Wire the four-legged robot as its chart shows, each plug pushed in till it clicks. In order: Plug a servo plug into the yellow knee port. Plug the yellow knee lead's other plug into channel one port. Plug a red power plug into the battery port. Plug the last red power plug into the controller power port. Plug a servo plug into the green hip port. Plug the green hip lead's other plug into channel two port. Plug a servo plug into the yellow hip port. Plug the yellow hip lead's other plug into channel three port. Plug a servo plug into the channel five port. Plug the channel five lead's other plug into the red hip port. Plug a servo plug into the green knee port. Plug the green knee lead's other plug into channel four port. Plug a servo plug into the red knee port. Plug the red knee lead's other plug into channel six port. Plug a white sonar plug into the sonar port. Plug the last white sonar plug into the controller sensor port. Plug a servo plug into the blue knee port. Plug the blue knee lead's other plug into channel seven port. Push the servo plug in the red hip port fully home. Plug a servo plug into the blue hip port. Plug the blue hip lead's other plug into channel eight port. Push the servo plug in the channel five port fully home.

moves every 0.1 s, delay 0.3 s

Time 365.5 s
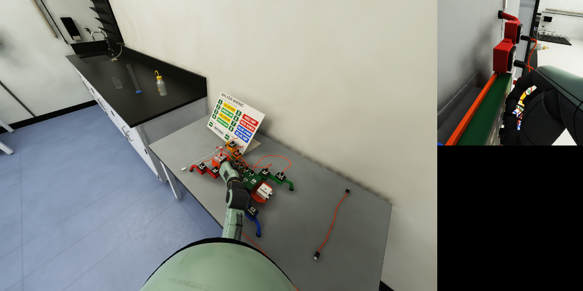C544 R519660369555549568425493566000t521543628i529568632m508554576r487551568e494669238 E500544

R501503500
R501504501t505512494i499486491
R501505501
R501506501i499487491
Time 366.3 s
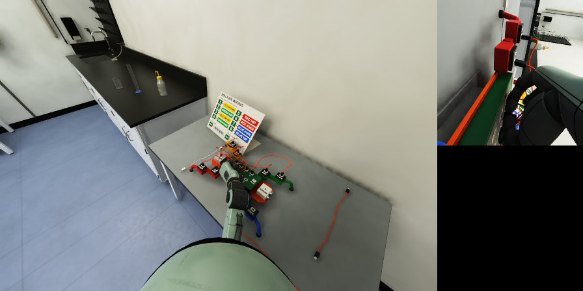C544 R519660369555549568425493566000t524542628i530568631m508554576r487551568e494669238 E500544

hold
hold
hold
R501502502
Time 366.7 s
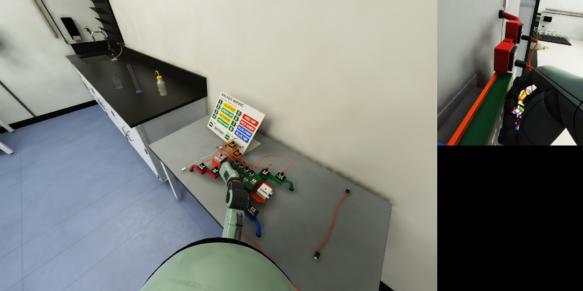C544 R519660369555549568425493566000t524542628i531568631m508554576r487551568e494669238 E500544

R501500503
R501499503
R501499502501500500500
hold
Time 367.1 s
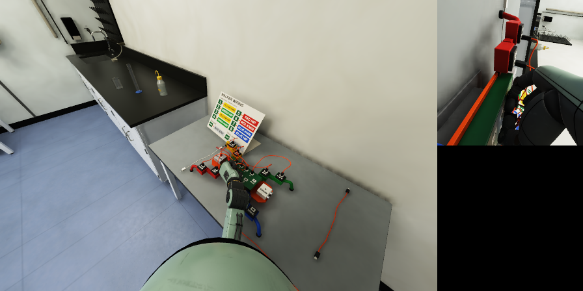C544 R519660369555549568425493566000t524542629i531567631m508554576r487551568e494669238 E500544

hold
hold
R500500500500500500500
hold
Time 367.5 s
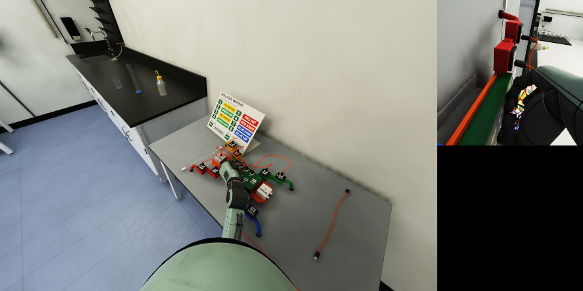C544 R519660369555549568425493566000t525542629i531567631m508554576r487551568e494669238 E500544

hold
hold
Rt502510496
Rt501504498i497494496
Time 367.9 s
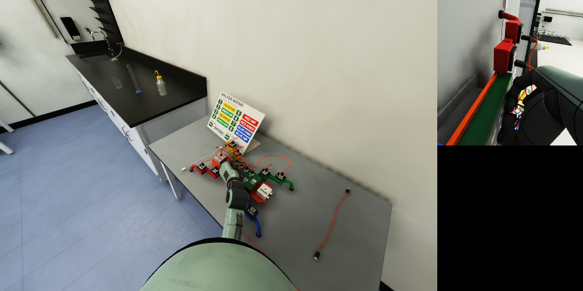C544 R519660369555549568425493566000t525542629i531567631m508554576r487551568e493669238 E500544

Rt500499500i500501500
hold
Rt500499500i501502500
Rt500498500i501502500
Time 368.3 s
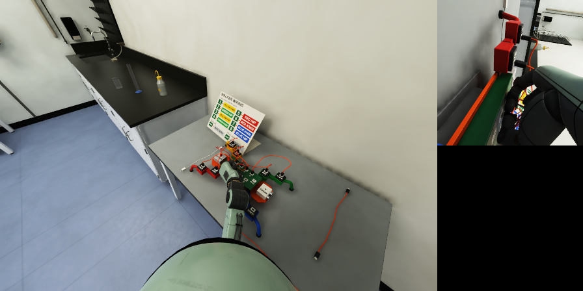C544 R519660369555549568425493566000t525541629i530567631m508554576r487551568e493669238 E500544

Rt500497500i500504500m500499503r500499502
Rt499494500i498507500m500499507r500498506
Rt498494501i494508500m500500507r500499506
Rt498496500i495506500m500500507r500499507
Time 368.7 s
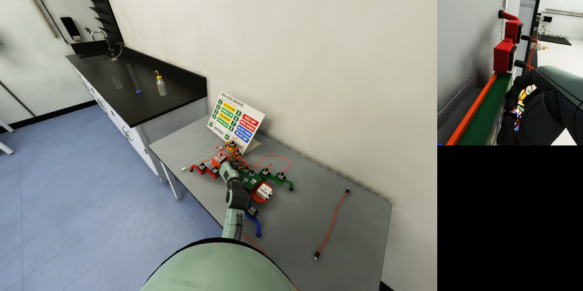C544 R519660369555549568425493566002t525540629i531569631m508554576r487551568e493669238 E500544

Rt498499500i495504500m500500506r500499506
Ri497503500m500499505r500499505
Ri497503501
Ri497502501
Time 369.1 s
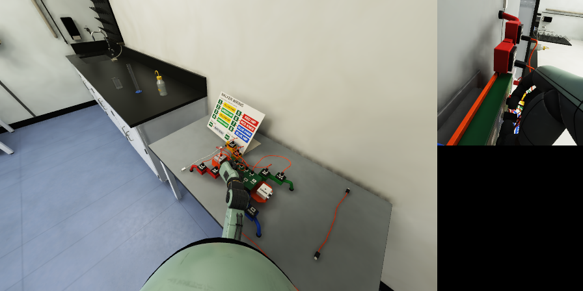C544 R519660369555549568425493565011t523534629i526577630m508553585r487549576e494669238 E500544

Ri497502501
R497496497m500500501
R492491491
R489481487i499500500
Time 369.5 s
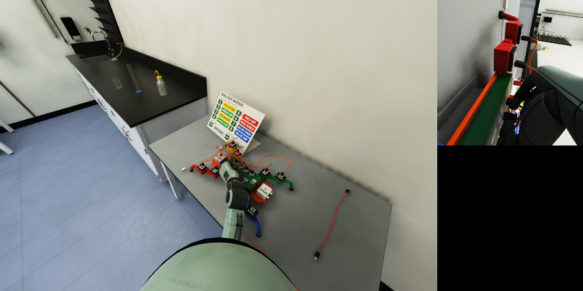C544 R519660369554549568425493565011t522534629i523578630m508552589r487549579e493669238 E500544

R489470486i500499500
R492465489
R495467494
R497478497
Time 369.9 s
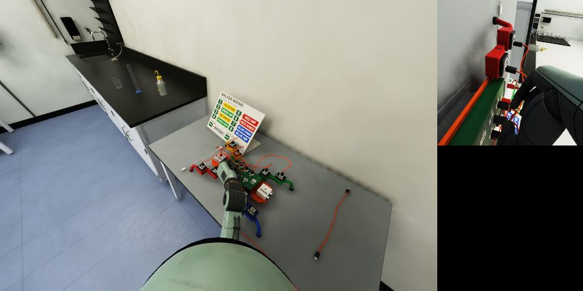C544 R515654365555549568425493565012t522534629i523580631m508552590r487549579e493669236 E500544

hold
hold
hold
hold
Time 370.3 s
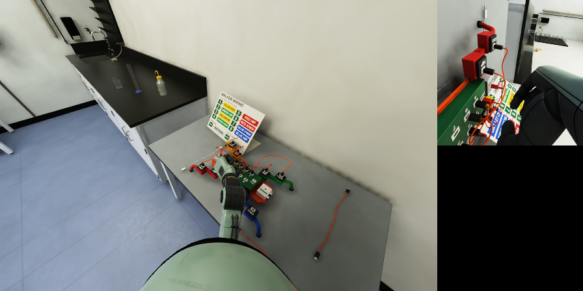C544 R513642362555549568425493565012t522534629i523579631m508552590r487549579e494669242 E500544

Rt500498503i499502504
Rt500488513i497515514
Rt501474519i497532518
Rt498460515i498537512
Rt498468506i500529502
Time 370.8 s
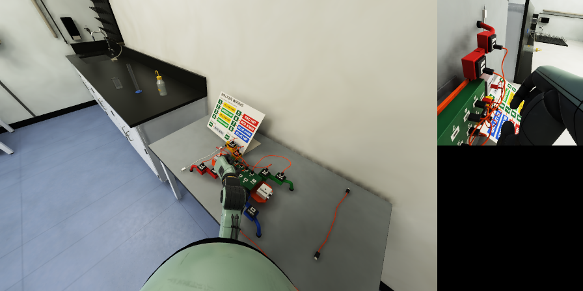C544 R513642362555549568425493566014t522533631i522581634m508552590r487549579e494669242 E500544

Rt497481499
Rt499492498
hold
hold
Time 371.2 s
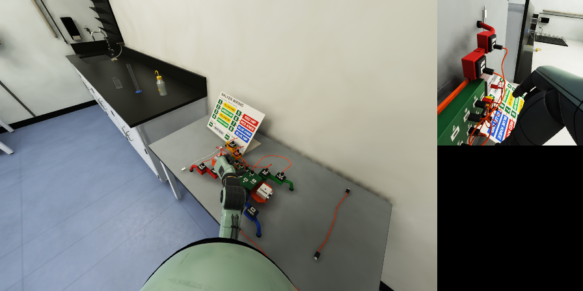C544 R513642362555549568425493566076t521492649i520623649m508552590r487549579e494669242 E500544

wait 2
R500497509
R500494519
R500491528
R500489535
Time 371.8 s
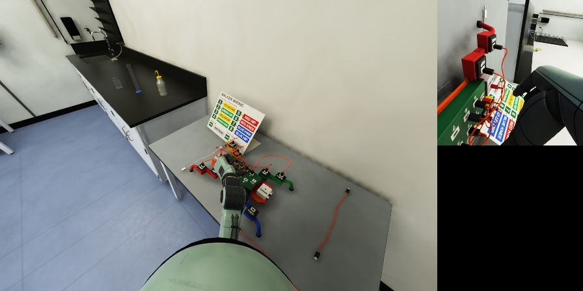C544 R513642362555549568425493566082t520487647i520624649m508552590r487549579e494669242 E500544

R499486541
R499485544
R500487540
R500490531
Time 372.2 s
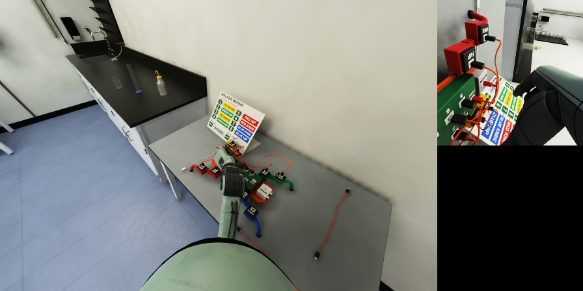C544 R513639374555549568425493566082t520487647i520624649m508552590r487549579e497668256 E500544

R500494517
hold
hold
hold
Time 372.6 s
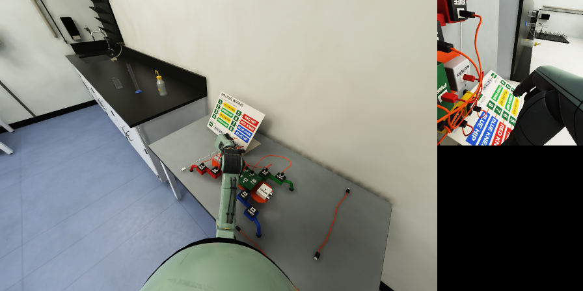C544 R513633391555549568425493566082t520487647i520624649m508552590r487549579e499664274 E500544

hold
hold
R500499500
R499494500e500494499
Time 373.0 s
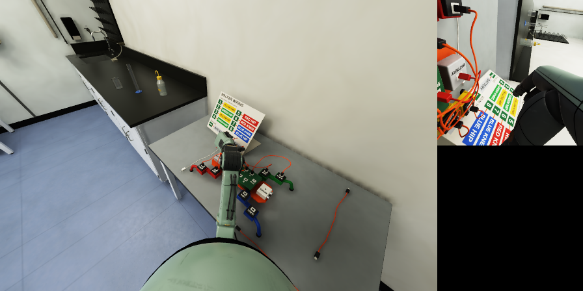C544 R513633392555549568425493566082t520487647i520624649m508552590r487549579e499663275 E500544

R499486500e500486499
R500479500e500480500
R500474499e501478503
R500474500e501478503
R500477500e500479501
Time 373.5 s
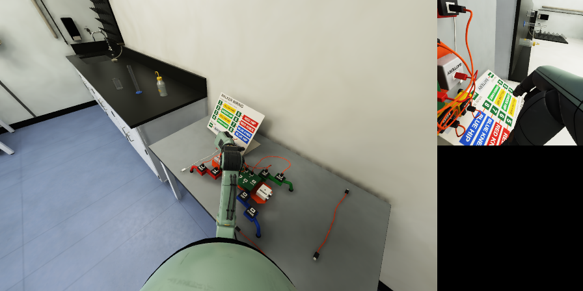C544 R513633392555549568425493566082t520487647i520624649m508552590r487549579e499663275 E500544

R500480500e500480499
R500486500e500482495
R500494500e500490495
hold
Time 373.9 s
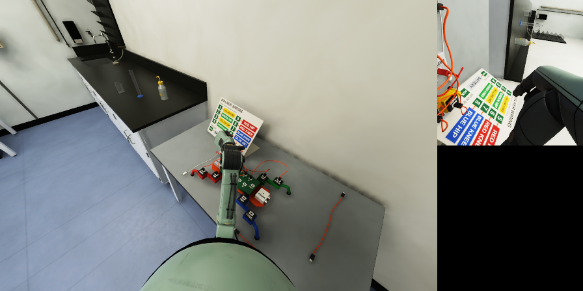C544 R513631392555549568425493566082t520487647i520624649m508552590r487549579e499663276 E500544

hold
hold
hold
hold
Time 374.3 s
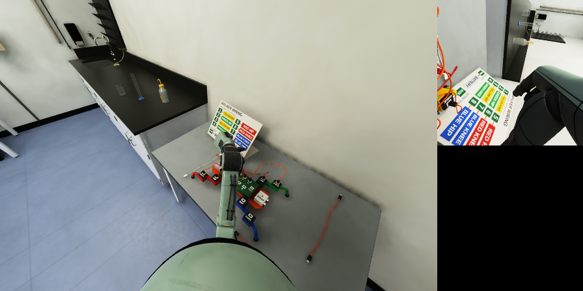C544 R513633392555549568425493566082t520487647i520624649m508552590r487549579e499664275 E500544

hold
R502510492t500508501i500497501
R503520485500501501500t500511501i500493501
R503522482496505505500t500513501i500490501
R503520484492510511500t500511500i500490500
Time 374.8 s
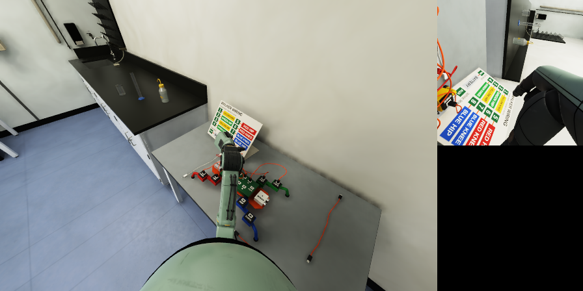C544 R513633392555549568425493565082t520487647i520624649m508552590r487549579e499663275 E500544

R503516489489516515500t500511500i500491500
R503512493488520517500t499510500i499491500
R502509495488522518500t499511500i499490500
R502508496490523517500t500511500i500489500
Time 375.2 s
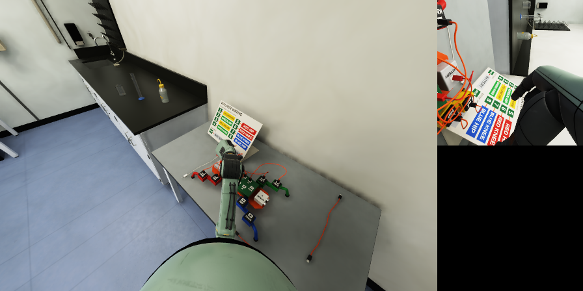C544 R515643384555560558433490574059t520503649i520611650m508552590r487549579e498666268 E500544

R503507496491524516500t500510500i500489500
R503508496492525515500t500510500i500489500
R503508496494526513500t500509500i500489500
R503508496495527512500t500509500i501489500
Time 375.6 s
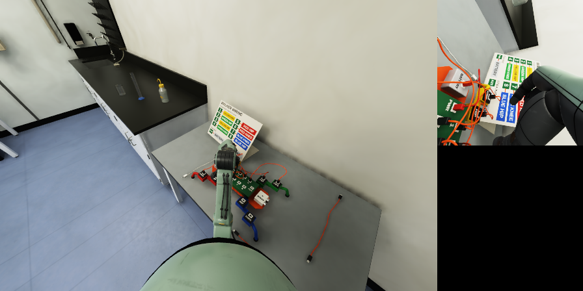C544 R516648380550582528465489593040t519516649i519598650m508552590r487549579e497663276 E500544

R503509495496528511500t500509500i501489500
R503509495498528510500t500509500i500494500
R503510494499529509500t500503500i500494500
R504510493500529508500t500503500
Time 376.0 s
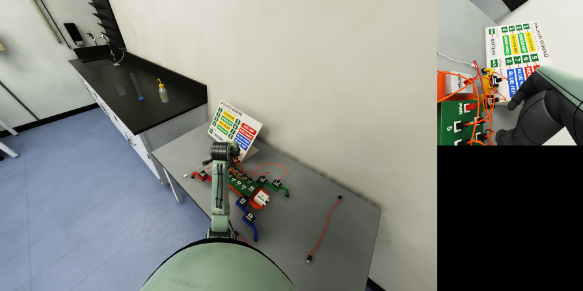C544 R517653377538593502507495600021t519528649i520585650m508552590r487549579e496660284 E500544

R504511491502529506500t501504499i501493499m500500499
R504513490503528504500t500501500i500499500m499500500
R503517487501520503500t500501500
R503519485500512502500
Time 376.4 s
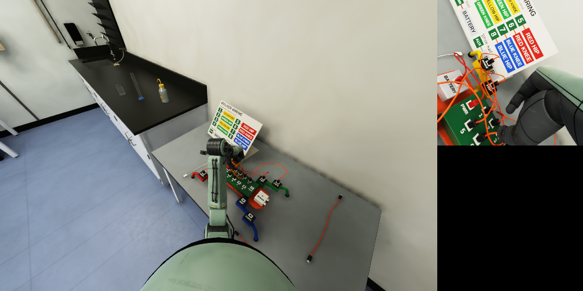C544 R518658374522597488550499587012t519534649i520577650m508552590r487549579e494658287 E500544

R502513490
R501504497500501500500
hold
hold
